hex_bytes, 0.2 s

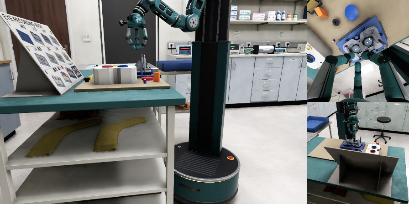R -83 -7 1087, -1 100 0, 82 1 57, 21, tips 0 -18 153, 16 9 152, -16 9 152. Base. Camera 1014, 0 26 97, 100 1 0

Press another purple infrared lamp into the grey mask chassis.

800800800800800800DB6800800800800800800800800800800800800
